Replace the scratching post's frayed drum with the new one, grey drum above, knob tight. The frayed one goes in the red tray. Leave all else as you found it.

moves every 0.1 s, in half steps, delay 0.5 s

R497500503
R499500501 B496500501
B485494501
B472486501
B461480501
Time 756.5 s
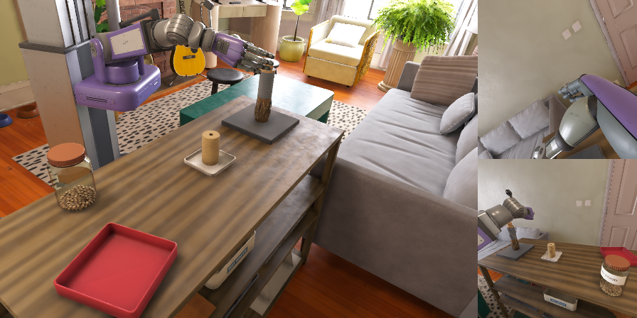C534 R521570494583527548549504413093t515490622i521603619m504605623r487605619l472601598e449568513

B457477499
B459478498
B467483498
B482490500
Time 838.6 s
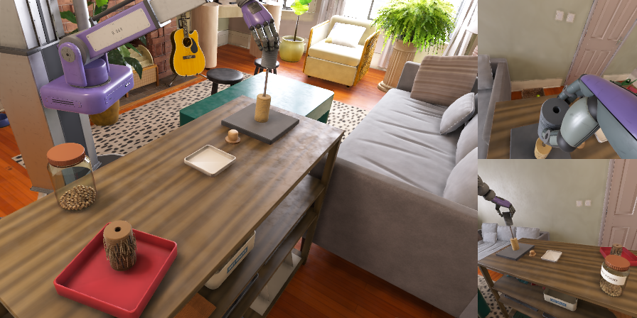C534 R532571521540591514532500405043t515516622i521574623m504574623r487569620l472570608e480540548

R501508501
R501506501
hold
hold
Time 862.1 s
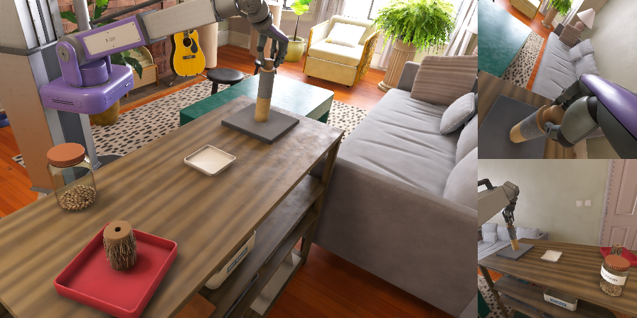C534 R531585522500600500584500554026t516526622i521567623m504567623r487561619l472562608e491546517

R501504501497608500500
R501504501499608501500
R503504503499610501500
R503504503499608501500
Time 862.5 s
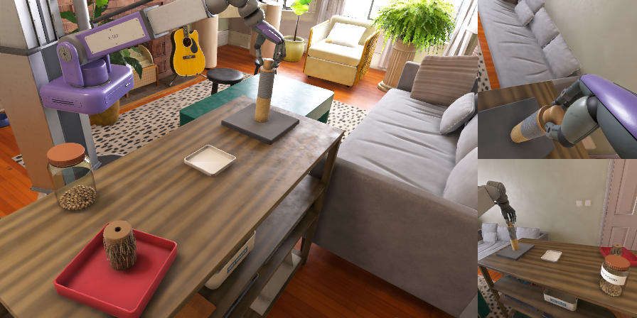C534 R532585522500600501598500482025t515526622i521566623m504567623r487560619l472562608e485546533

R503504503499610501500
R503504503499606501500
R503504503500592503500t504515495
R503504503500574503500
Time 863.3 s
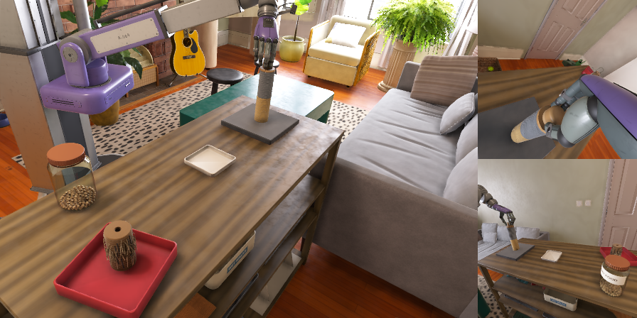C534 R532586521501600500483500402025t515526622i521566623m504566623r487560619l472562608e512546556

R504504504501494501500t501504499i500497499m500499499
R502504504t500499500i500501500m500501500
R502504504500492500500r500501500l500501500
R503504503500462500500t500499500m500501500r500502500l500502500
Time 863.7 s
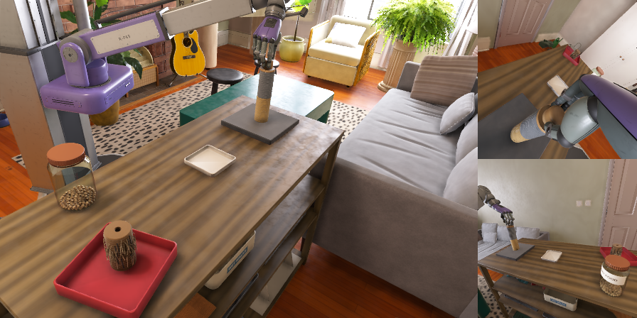C534 R532586521500600499464500407025t516526622i521566623m504566623r487560619l472562608e517546555

R503504503500428500500t500499500i499500500m500501500r500502500l500502500
R503504503500406500500t500497500i500502500m500503500r500504500l500504500
R502504504500396500500t499494500i500507499m500506500r500509500l500508500
R500502503500392500500t499496500i500507499r500511500l500511500
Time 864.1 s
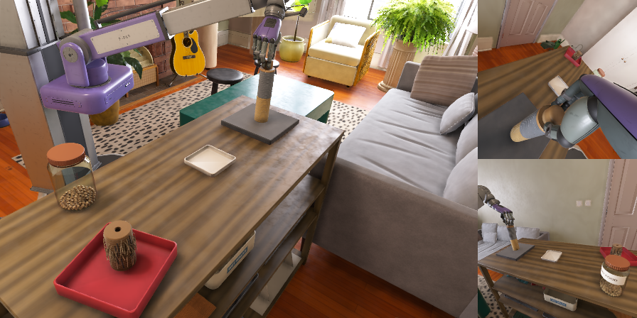C534 R532586522500600500468500405028t516525622i521568624m504568623r487560619l472562608e516546555

R501502501500392497500t499499500i500504499r500509500
R501502501500392497500
R501502501501392499500i500499500l500502500
R501504501501394499500r500501500
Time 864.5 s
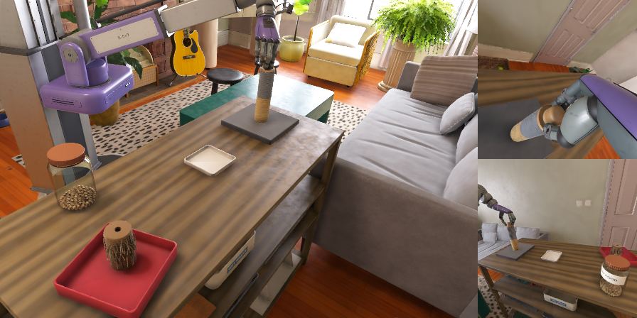C534 R532586522499600500531500405034t516522622i521571624m504571623r487565619l472567608e499546554

R501504501501394499500
R501502501501394499500
R503502500501396499500t500502500m500498500r500499500l500498500
R503502500503408500500t500505500i500496500m500494500r500496500l500495500
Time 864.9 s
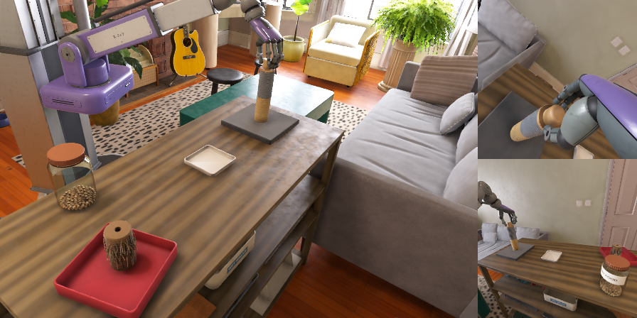C534 R531586522499600500590501457039t515521622i521575623m504574623r487574619l472576608e486547540

R503502500503426500500l500495500
R503502500503458500500t500504500m500494500r500496500l500493500
R503504500501486501500t500499500i500497500m500494500r500496500l500493500
Rt499499500i500497500m500494500r500496500l500494500
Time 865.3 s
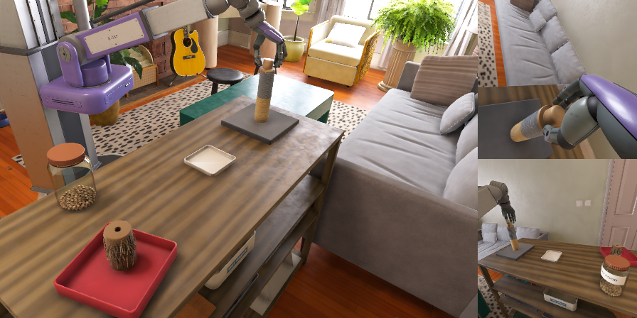C534 R531586522500600499594500534038t515521622i521575623m504574623r487575619l472576607e487546522

Rm500499500r500496500l500495500
Ri500497500r500496500l500496500
R501504501500506500500i500497500r500496500l500496500
R501504501500538500500t499502499i500499500m500498499r500496500l500498500
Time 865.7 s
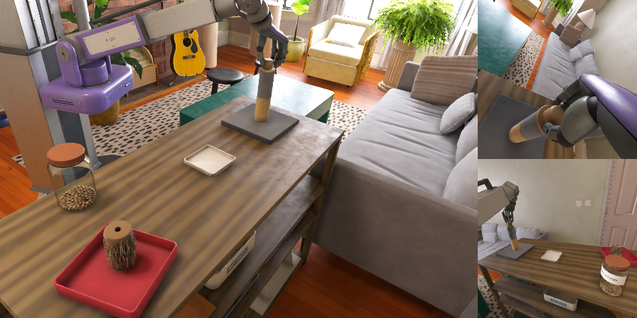C534 R531586522501600500577499564029t516524622i521570623m504567623r487569619l472568608e493546514

R503504503499574501500t500508499i500498500m501496499l501501500
R503504503499594501500t501513497i500495499m501495498
R504504501500604500500t502516496i500493499m500493498l500502500
R503504500500608500500m500493498
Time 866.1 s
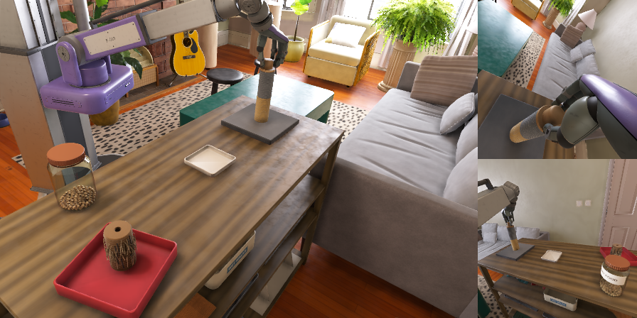C534 R531586522501600500578499563029t515523622i521568623m504567623r487564619l472562608e493546515

R503504503497608500500t502516496i499492499m500491498r500498500l500499500
R503504503497608500500t501515496i499491498
R504504501499608501500
R504504501499608501500m501491497
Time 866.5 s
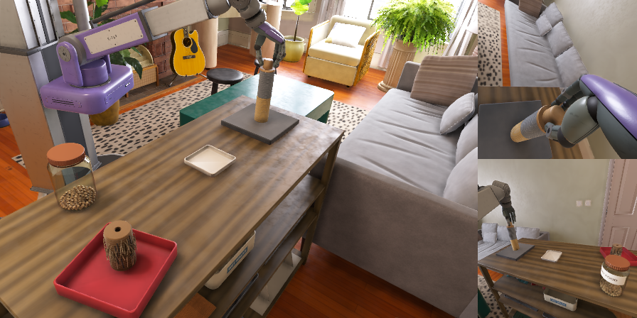C534 R531586522500600501600500502026t515526622i521567623m504566623r487562619l473563608e485546529

R503504503499608501500
R501504501499610501500
R503504503499606501500
R503504503499594501500
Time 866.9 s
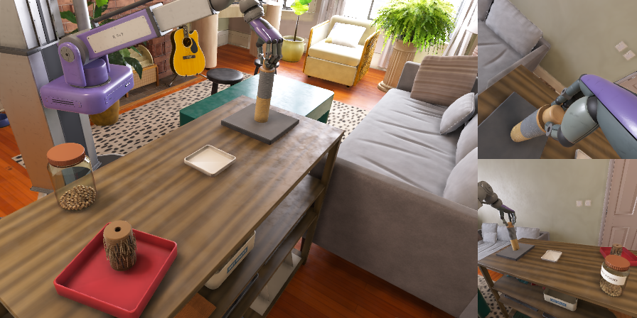C534 R532586522500600501571500429025t515526622i521567623m504566624r487560619l473562608e489547547

R503504503500574503500
R503504503500542503500
R503504503500516503500
Rt501510497i499495499m500493497
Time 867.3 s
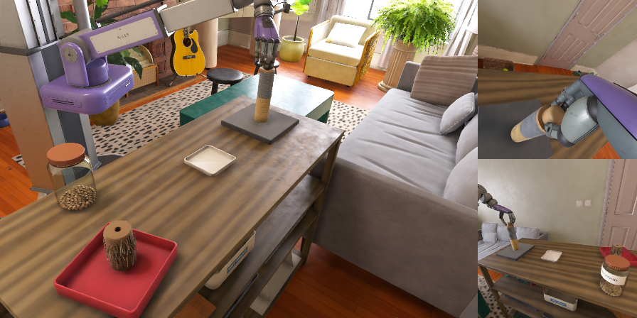C534 R532586522501600500498500400025t515526622i521567623m504566624r487560619l473562608e507546556

Rt501511497i499494499m500492497
Rt501509498i500495499m500494498
R503504503500496500500t500503500i500498500m500498500
R503504503500494500500t499500500i501500500m501500500
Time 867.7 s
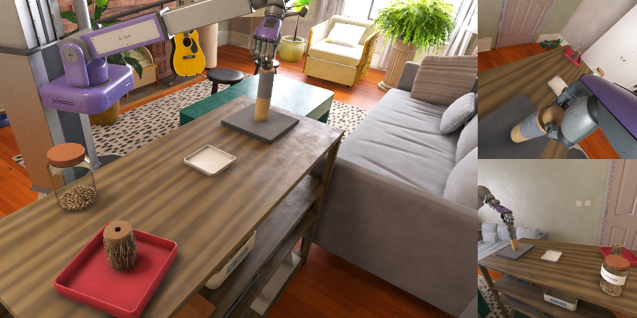C534 R532586522500600499464499407025t515526622i521567623m504566624r487560619l473562608e517546555

Rt500499500m500501500r500501500l500501500
R503504503500492500500i500500499r500502500l500502500
R503504503500462500500t500499500i499501500m500501500r500502500l500502500
R501504501500428500500t500497500i499503500m501503500r500504500l500504500
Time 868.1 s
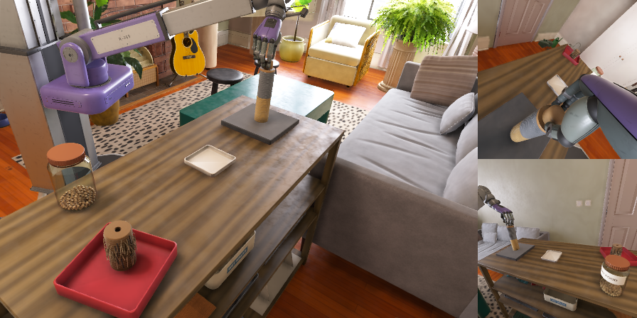C534 R532586522500600500465500406026t515526622i521568623m504567624r487560619l473562608e517546555

R501504501500406500500t500494500i500506500m501508499r500509500l500508500
R503504503500396500500t500496500i500505500r500511500l501509500
R503502503500394500500i500502500m500503499r500510500l500509500
R501502501500394497500
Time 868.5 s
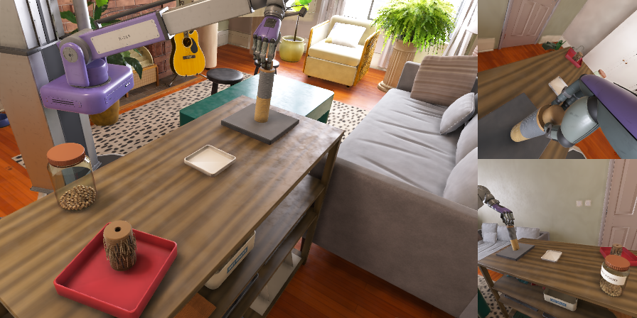C534 R532586522500600500477500403029t515525622i521570623m504569624r487561619l473563608e513546556

R501502501500392497500t500501500l499503500
R501502501501392499500
R501502501501394499500
R501502501501394499500
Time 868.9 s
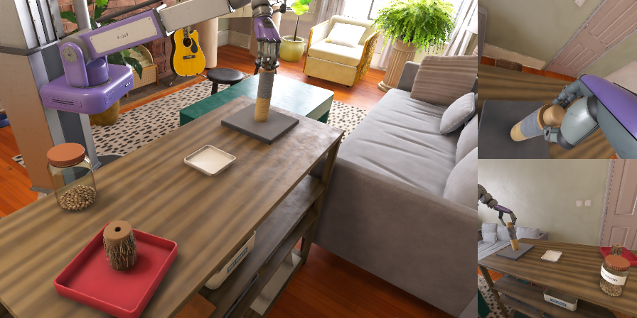C534 R532586522499600500550501413040t515520622i521575623m505576623r487572619l473573608e495547551

R501502501501394499500
R503502500501396499500t500503500i500497500m500498500r500499500l500498500
R501502499503408500500t500506500i500494500m500494500r500496500l500495500
R501502499503426500500i500494500l500494500
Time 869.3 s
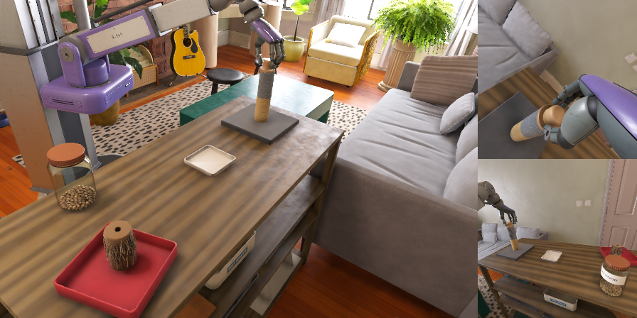C534 R532586522499600499597500476039t515521622i521575623m504575623r487575619l472576607e485547536

R501504501503458500500t500505500i500494500m500494500r500495500l500493500
R504504501501486501500t499500500i500494500m500494500r500496500l500493500
Ri500493499m500494500r500496500l500494500
Rt499504499i500497500m500499500r500495500l500495500
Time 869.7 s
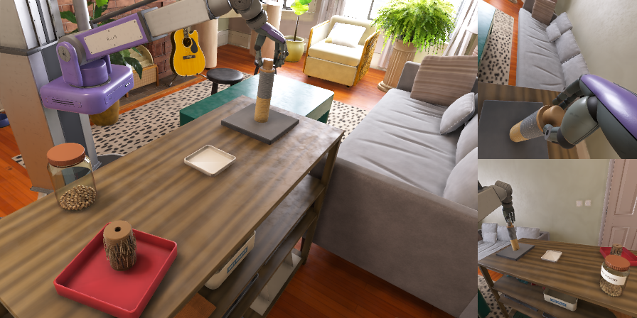C534 R531586522501600499587500548034t515523622i521572623m504573623r487574619l472574608e490546518

Rt499511497i500495499m500500499r500493500
R501504499500506500500t500517495i499493498m500498498r500494500
R501504501500538500500t500519494i499490498m500496498
R503504503500574500500t500517495
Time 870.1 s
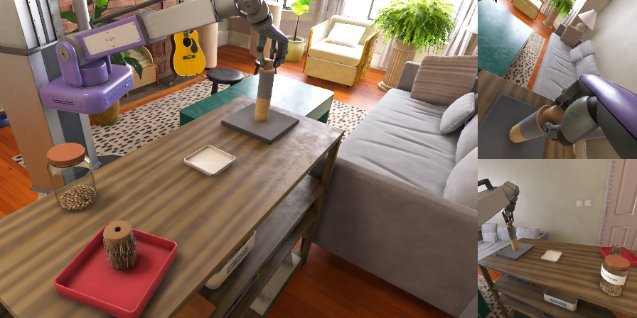C534 R531586522501600500577499564028t516523623i521566623m504566624r487568619l472565608e493546514

R503504503500596500500
R504504501499604501500i499489498m500495499
R504504501499608501500t503515495m500494498
R503504500500608500500
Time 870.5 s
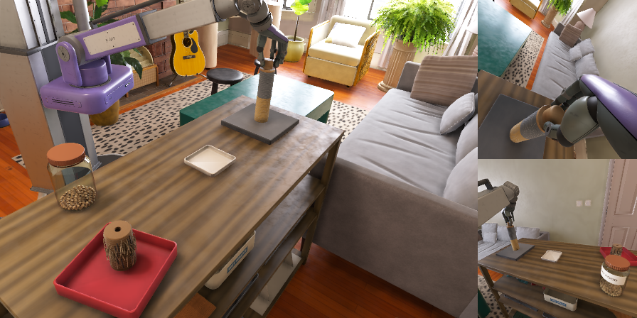C534 R531586522501600500584499555026t516526622i521567623m504567623r487561619l472562608e491546516

R503504500500608500500
R501504501499606501500
R501504501497608503500
R501504501497610503500
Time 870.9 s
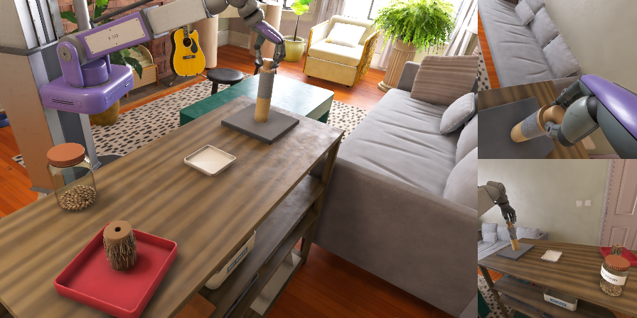C534 R532586522500600500598500482025t515527622i521567623m504567623r487561619l472562608e484547534

R503504503499608501500
R503504503500604503500
R503504503500592503500
R503504503500574503500
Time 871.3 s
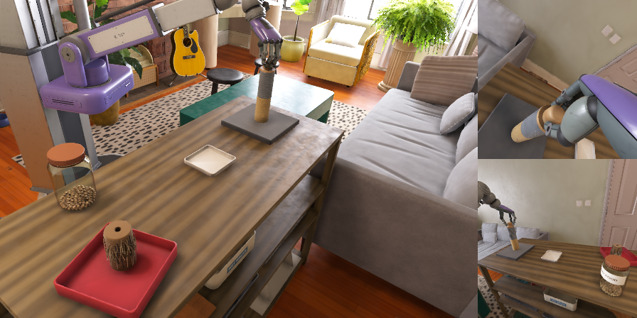C534 R532586522501600500546500411025t517527622i521567623m504567623r487561619l472562608e493547550

R503504503501542501500
R503504503501514501500t500515496
hold
hold
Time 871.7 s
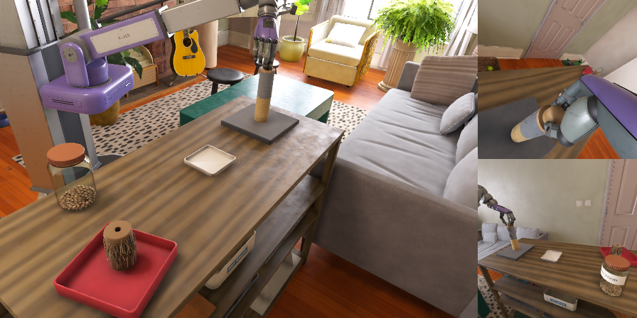C534 R532586521501600499482500402025t517527622i521567623m504567623r487561619l472562608e512546556

R502504504501496501500t500508498i500494499m500497499
R502504504501494501500t500500499i500499500m500499500
R503504503500494500500t500499500i500501500m500501500r500501500l500501500
R501504501500490500500
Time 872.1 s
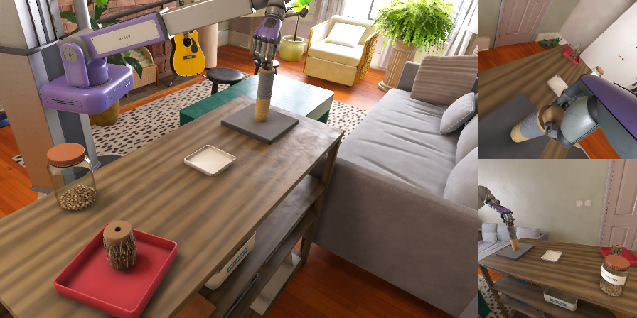C534 R532586521500600499463499407025t516527622i521567623m504567623r487561619l472562608e517546555

R501504501500460500500t500499500m500501500r500502500l500502500
R503504503501426501500t500499500i500501500m500501500r500502500l500502500
R503504503500406500500t499495500i500505500m500505500r500506500l500506500
R503504503500396500500t499495500i500510499m500506500r500510500l500510500
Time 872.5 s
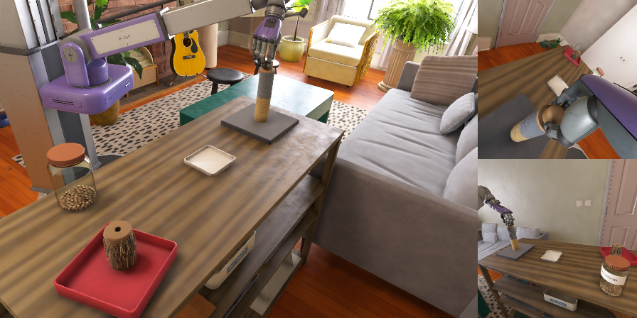C534 R532586522500600499466499406028t517525622i521569624m504568623r487561619l472562608e517546555

R502504504500392500500t499497500i500505499m500504500r500511500l501508500
R501504501501392499500i500501499r500507500l501505500
R501502501500392497500i500498499l500504500
R501500501500392497500
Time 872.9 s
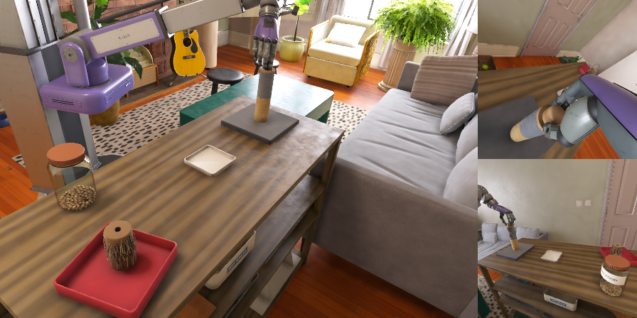C534 R532586522499600500511500401032t516523622i521571624m504570623r487564619l472566608e504546555

R503502503501392499500i500499500
R501502501501392499500l500501500
R501502501501394499500
R503502500503394497500t499502500i500499500m500498500r500499500l500498500
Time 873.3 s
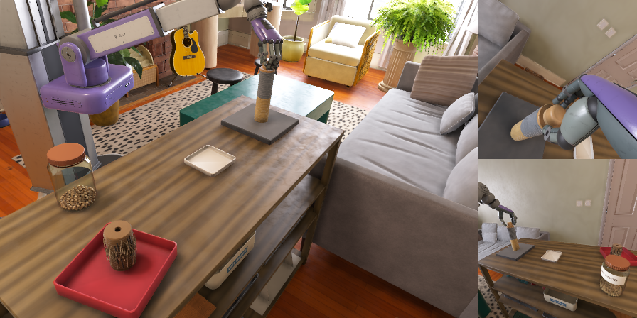C534 R531586522499600500580501440039t516520622i521575623m504574623r487574619l473575608e488547544

R503502500503408497500t499505500i500496500m500494500r500495500l500494500
R503502500501426499500t500505500i500496500l500495500
R503502500500456500500t500505500i500496500m500494500r500495500l500494500
R503502500t500499500i500496500m500494500r500495500l500493500
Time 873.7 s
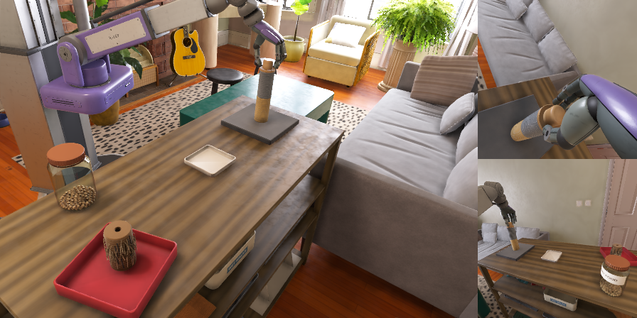C534 R531586522499600499599501515039t516520622i521574623m504574623r487575619l472576607e486546526

Rt499499500i500496500m500494500r500495500
Ri500495500m500499500r500495500l500494500
R503504500501500501500i500495500r500495500
R501504501501506501500t500506499i500498500m500496499r500495500
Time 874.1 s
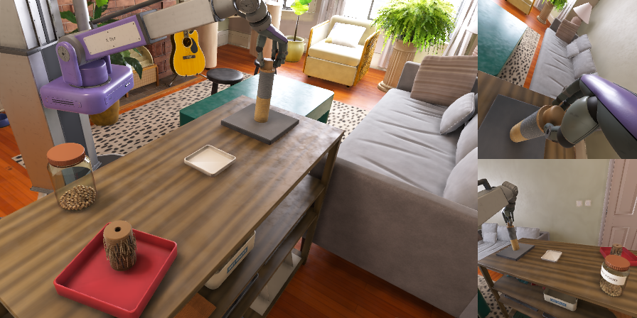C534 R531586522501600499577500563030t516524622i521570623m504568623r487570619l472570608e493546515

R501504501500534500500t501512497i500496499m501494498
R501504501500566500500t501517495i499492498m501493498
R503504503500586500500
R503504503499596501500t502514496i499491498m500492497
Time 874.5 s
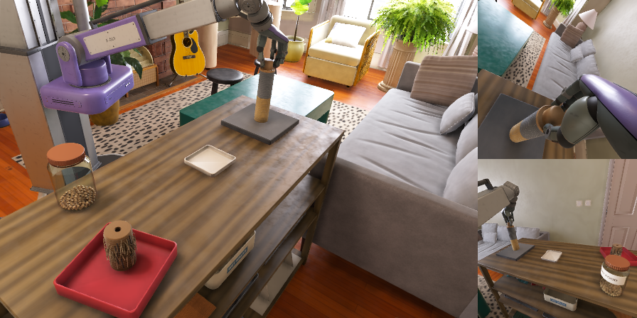C534 R531586522500600500577500564029t515523622i521567623m504566624r487563619l472563608e493546514

R503504503499598501500
R503504503499598499500
R503504503499600499500
R503504503499600501500
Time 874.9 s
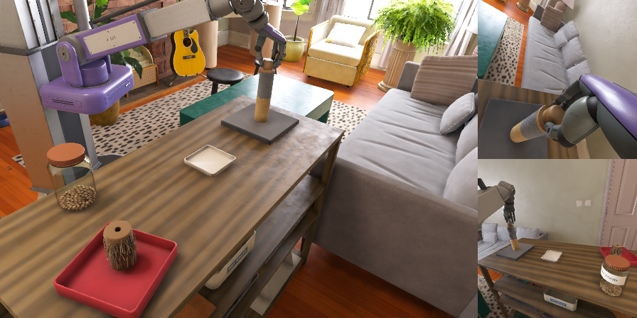C534 R531586522500600501596500527026t515526622i521567623m504566624r487560619l472562608e487546523

R503504503499598501500
R503504503499594501500
R503504503499584501500
R503504503499568501500
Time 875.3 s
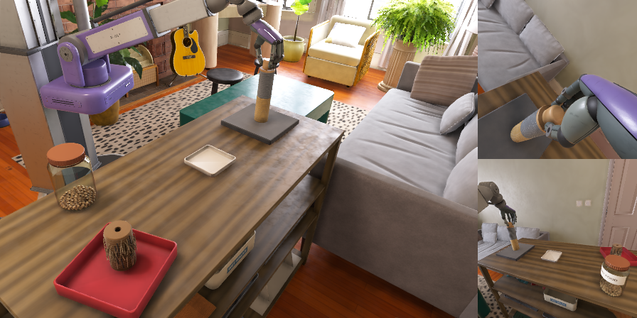C534 R531586522501600501589500455025t515526622i521567623m503566623r487560619l472562608e485547540

R503504503499538501500
R503504503499514501500
Rt501511497i500492498m501493498
Rt501509498i500494499m501494498
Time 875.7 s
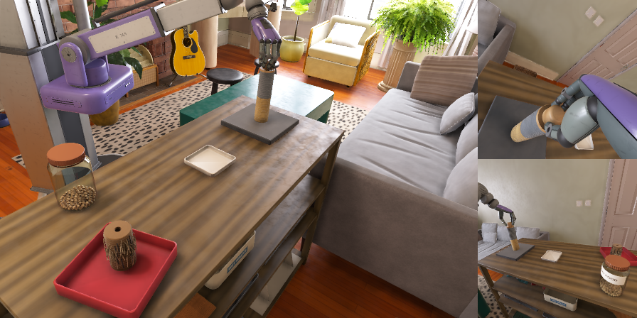C534 R531586522501600500540500408025t515526622i521567623m503566623r487560619l472562608e496547552

Rt500507498i500495499m500495498
R503502503501496501500t500503500i500498500m500498500
R503502503501494501500t500499500i499500500m499500500
Rr500501500l500501500
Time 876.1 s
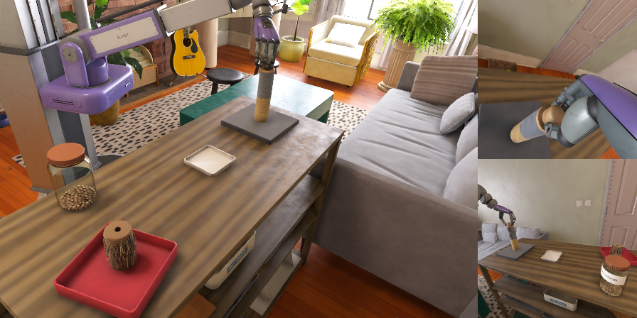C534 R531586522501600499524499403025t515526622i521567623m504566624r487560619l472562608e500547554

R504502501500494500500t500499500i500501500m500501500r500502500l500502500
R504504501500466500500t500499500r500502500l500502500
R503504503500434500500t500497500i500503500m501503500r500504500l500504500
R500504503500414500500t500495500i500505500m501507499r500508500l500508500
R501504501500406500500t500496500r500511500l501509500
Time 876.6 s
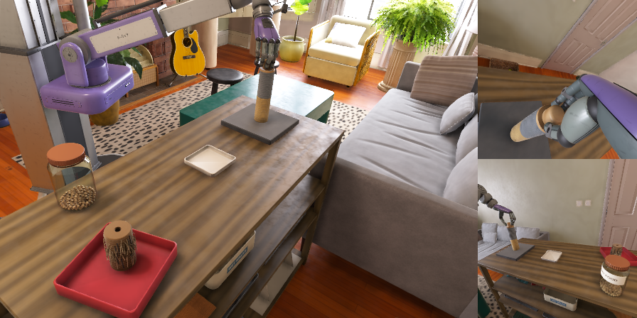C534 R531586522500600500526500404028t515525622i521569623m503567624r487560619l472562608e500546554

R503504503500404497500t500499500r500510500l501507500
R503504503500402497500
R500504503501402499500l500503500
R501504501501404499500l500503500
